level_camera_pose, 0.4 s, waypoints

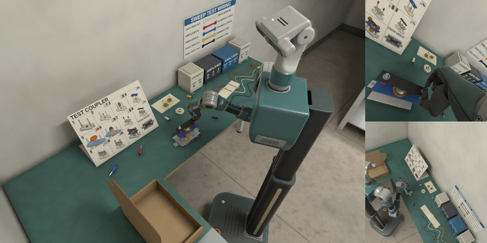R 64 987 972, 0 100 -1, -55 0 84, 3, tips 18 33 107, 18 58 108, 7 44 67, -10 41 60, -21 40 54. Base. Camera 1113, 0 72 69, 100 0 0
R516747493500600499445500584003t500500500i500500500m500500500r500500500l500500500 B500500500

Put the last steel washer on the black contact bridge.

R516750493500600499445501584000t500502499i500497498
